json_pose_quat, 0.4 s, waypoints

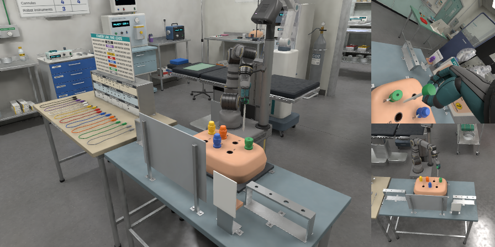R 311 290 349, 0 0 -100, 88 47 0, 23, tips 13 20 104, 20 56 105, 5 56 105. Base. Camera 1272 984 757, -60 -69 -40, -74 67 -4
{"arm": {"position": [0.311, 0.290, 0.349], "rotation": [0.002, 0.513, 0.858, -0.002], "gripper": 0.023, "thumb": [0.013, 0.020, 0.104], "index": [0.020, 0.056, 0.105], "middle": [0.005, 0.056, 0.105]}, "base": [0.000, 0.000, 0.000]}

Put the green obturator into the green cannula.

{"arm": {"position": [0.298, 0.324, 0.336], "rotation": [0.000, 0.502, 0.865, 0.002], "gripper": 0.008, "thumb": [0.015, 0.037, 0.100], "index": [0.019, 0.047, 0.103], "middle": [0.005, 0.048, 0.102]}}
